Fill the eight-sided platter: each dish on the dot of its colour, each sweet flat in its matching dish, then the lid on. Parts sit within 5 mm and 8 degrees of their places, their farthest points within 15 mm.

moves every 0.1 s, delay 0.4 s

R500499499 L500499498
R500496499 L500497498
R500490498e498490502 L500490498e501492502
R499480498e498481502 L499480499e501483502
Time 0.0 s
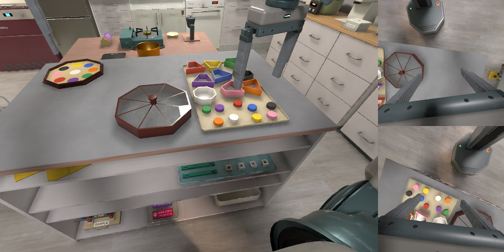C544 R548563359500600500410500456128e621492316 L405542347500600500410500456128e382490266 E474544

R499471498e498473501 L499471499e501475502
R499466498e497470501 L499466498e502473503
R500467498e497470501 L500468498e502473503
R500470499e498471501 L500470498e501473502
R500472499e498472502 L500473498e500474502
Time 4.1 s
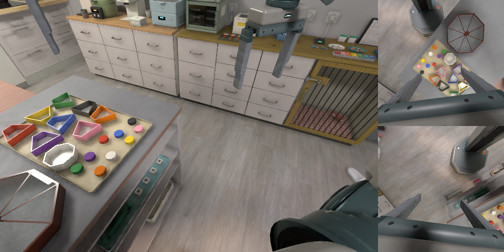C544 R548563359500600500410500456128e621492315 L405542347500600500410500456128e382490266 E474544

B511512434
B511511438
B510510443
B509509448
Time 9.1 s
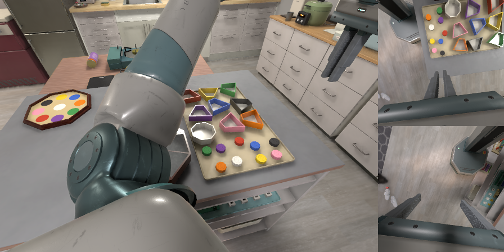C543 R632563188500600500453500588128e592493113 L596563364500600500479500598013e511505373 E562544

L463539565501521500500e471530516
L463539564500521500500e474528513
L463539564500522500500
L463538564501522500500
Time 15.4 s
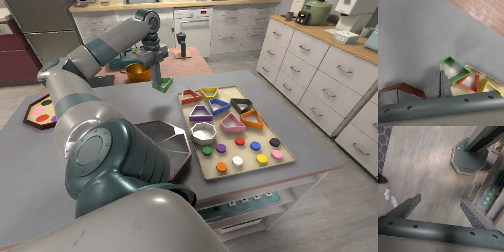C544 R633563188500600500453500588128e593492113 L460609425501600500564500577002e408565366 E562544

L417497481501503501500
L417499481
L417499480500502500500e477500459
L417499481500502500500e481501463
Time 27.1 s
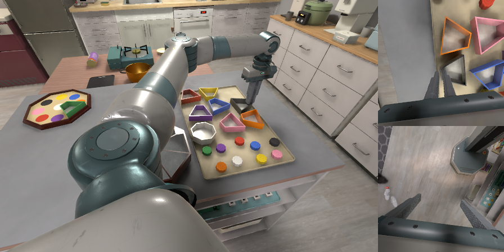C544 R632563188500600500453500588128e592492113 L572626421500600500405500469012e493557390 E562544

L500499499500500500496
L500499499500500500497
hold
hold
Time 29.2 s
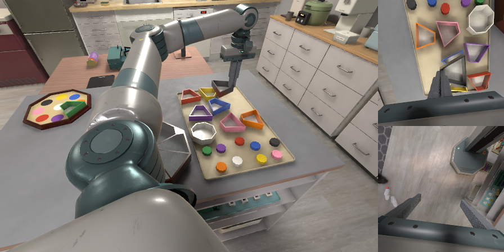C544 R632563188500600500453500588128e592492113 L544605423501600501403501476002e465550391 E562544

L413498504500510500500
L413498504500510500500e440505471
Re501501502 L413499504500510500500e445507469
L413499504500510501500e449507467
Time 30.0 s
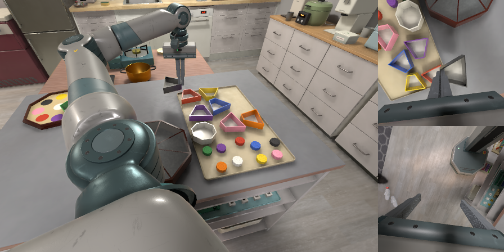C544 R633563188500600500453500588128e593492113 L487604426501600500400501499002e420553375 E562544

L413498504500510501500e466492468
L413497504500510501500
L414497504500510501500e476488472
L413498504500510501500e480485476
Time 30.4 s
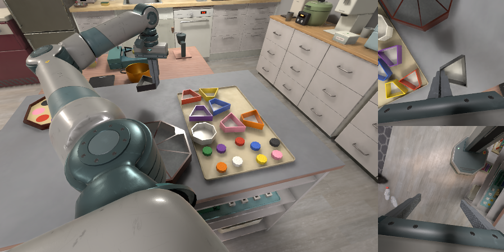C544 R633563189500600500453500588128e593493113 L458605428501600500401500511002e405556364 E562544

L413498504501510501500
L413498504501509501500
L413498505501509501500
L414499505501507501500
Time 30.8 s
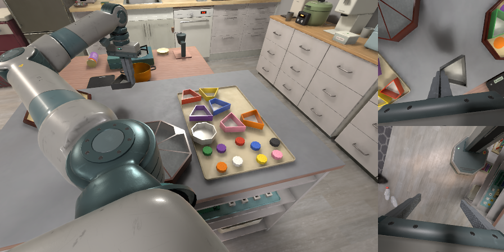C543 R633563189500600500453500588128e593492114 L430605430500600499403501522002e395553354 E562544

L416500504501505501500
L426503503
L440508502
L460515502
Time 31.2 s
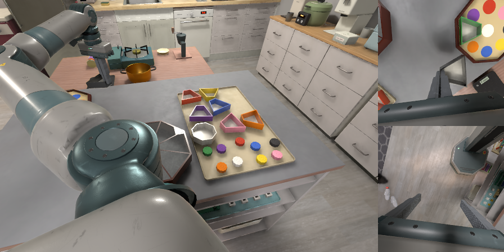C543 R633564189500600500453500588128e593493114 L405605431501600499405501532002e391550348 E562544

L477520501500501502500
L490516501
hold
hold
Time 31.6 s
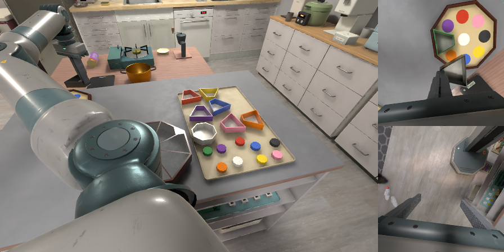C543 R633564189500600500453500588128e594493114 L376607432501600500407501537002e392549350 E562544

hold
hold
hold
hold
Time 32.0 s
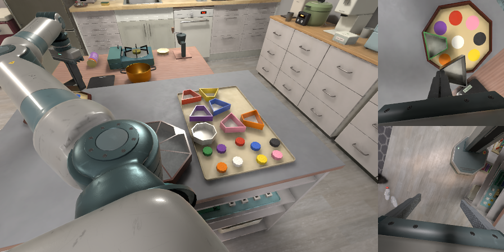C544 R633564189500600500453500588128e593493113 L371612433500600500407500538002e393551351 E562544

L501499498
hold
hold
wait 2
B496501500
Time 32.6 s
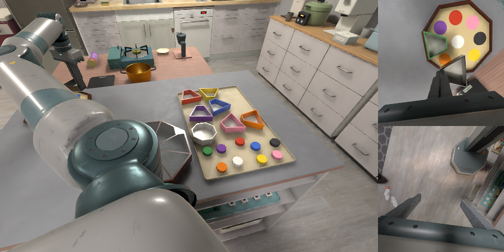C544 R633564189500600500453500588128e593493113 L371612433500600500407500538002e393551351 E562544

B486504500
B471507500
L495499498501500499500 B458511500
B448513500
B444515500
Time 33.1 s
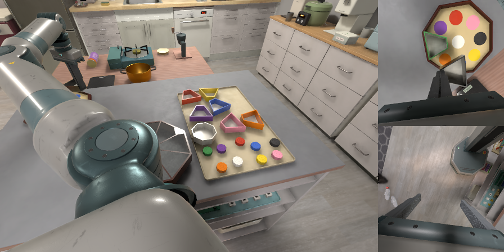C544 R633564189500600500453500588128e593493113 L371613433500600500407500538002e392551351 E562544

L501499500 B445514501
B452513501
B463510500
B476506500
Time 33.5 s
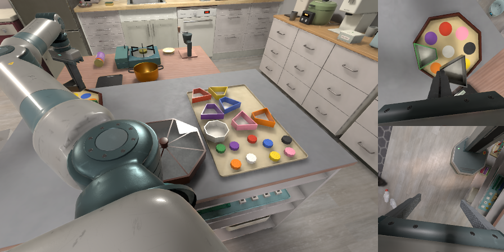C544 R632564188500600500452500588128e589493112 L370612433499600500407500538002e388551350 E562544

hold
hold
hold
hold
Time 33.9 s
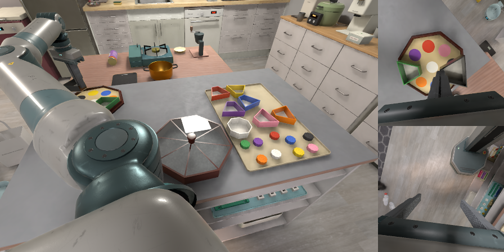C543 R633563189500600500453500588128e593493113 L371613433501600500407500538002e392551351 E562544

hold
hold
hold
hold
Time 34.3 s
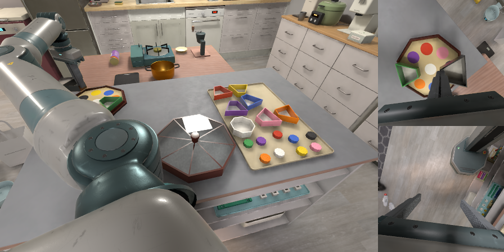C543 R633564188500600500453500588128e594493114 L371612433500600500407500538002e393551351 E562544

hold
hold
hold
L499499499
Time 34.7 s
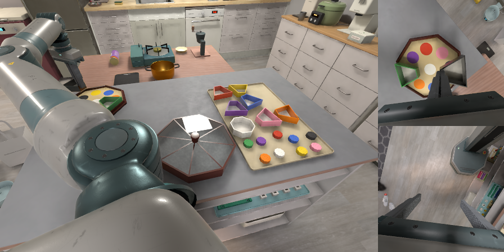C543 R633563189500600500453500588128e594493114 L371613433500600500407500538002e393551351 E562544

L497501500
L496504501500501500500
L496507501
L497508501
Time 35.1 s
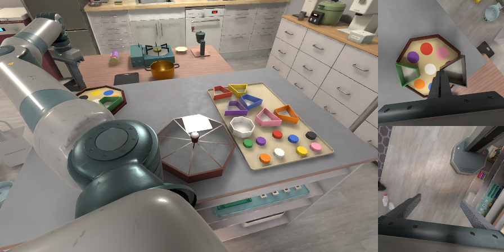C543 R633564189500600500453500588128e593493114 L371612433500600500407500538002e393551351 E562544

L498506500
hold
hold
hold
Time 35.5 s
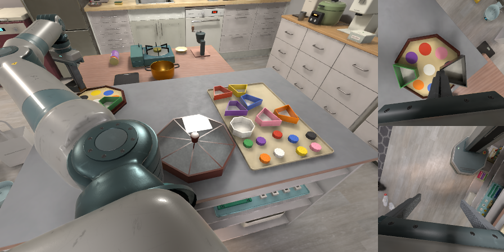C543 R633564189500600500453500588128e593493114 L370614433500600500408500539002e393551352 E562544

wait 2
L500503499
L500508499500499500500
L501512499
L502514498
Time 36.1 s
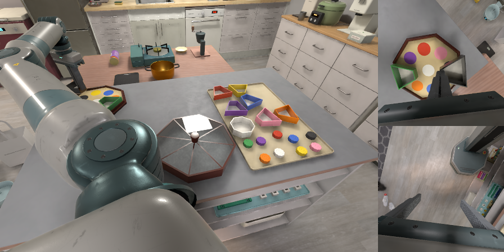C543 R633564189500600500453500588128e593493114 L369616434500600500408500539002e394552352 E562544

L502514498
L502514498
L502513498
L501512498
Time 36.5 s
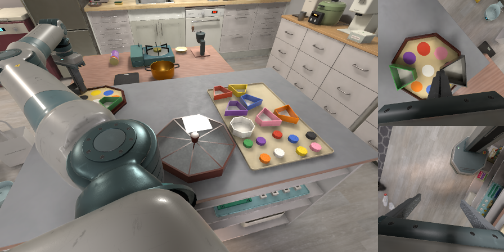C543 R633564189500600500453500588128e593493114 L370618434500600500408500538002e394553352 E562544

L501510498
L500508499
hold
hold
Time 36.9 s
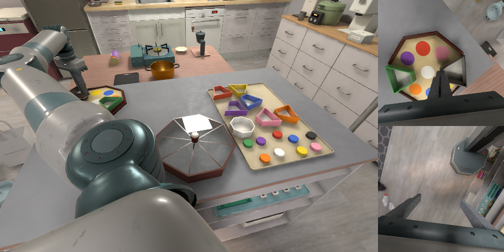C543 R633564189500600500453500588128e593493114 L370623433500600500407500538002e393556352 E562544

hold
hold
L500499499500500500510
hold
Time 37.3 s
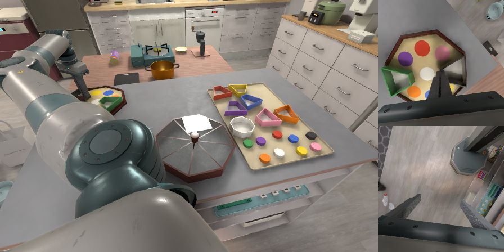C544 R633564189500600500453500588128e593493113 L371627433500600500407500538002e393558352 E562544

hold
hold
L499493498
L499484498
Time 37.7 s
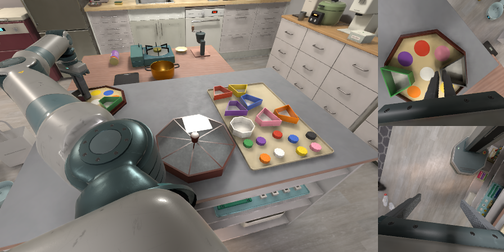C543 R633564189500600500453500588128e593493114 L371627433500600500407500538013e393558352 E562544

L503472498
L509462498
L523463498
L539472497500498500500
L557484495500497500500
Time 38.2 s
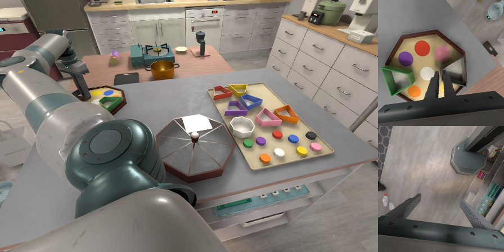C544 R633564189500600500453500588128e593493113 L370625433500600500407500538012e393557351 E562544

L572492494500495500500
L582496493500494499500
L587498492500493499500
L588499492500492499500
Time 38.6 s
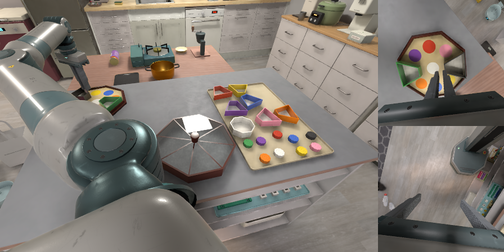C543 R633564189500600500453500588128e593493114 L375615433500600500407500538012e392552350 E562544

L588499492500491499500
L588499493500491499500e515503519
L588499493500491499500e521504526
L588499493499492499500
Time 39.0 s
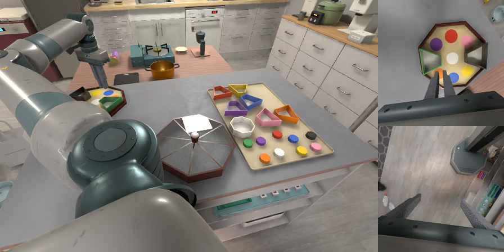C543 R633564189500600500453500588128e593492114 L402613432499600500405499532012e390552348 E562544

L588499493499492499500
L588499493500492499500
L588499493500491499500
L587499492500491499500
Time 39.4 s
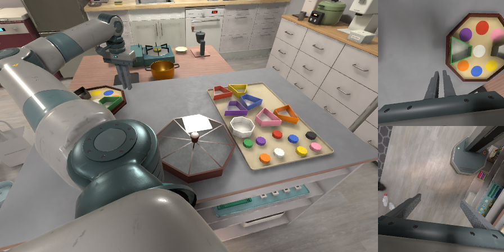C543 R633564189500600500453500588128e593492114 L430613430499600501402499522012e394553353 E562544

L587499492500491499500
L587499493500492499500
L587499493500492499500
L587499493500492499500
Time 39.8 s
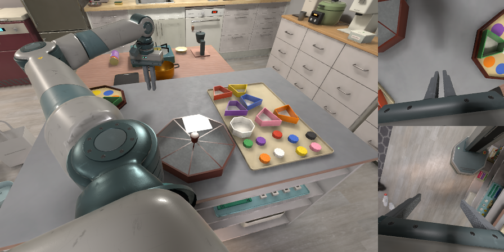C544 R633564189500600500453500588128e593492113 L459613428499600500401499512012e405552364 E562544

L587498493500492499500
L587498493500492499500
Re501500501 L587498492500491499500e570500525
L587499492501491499500
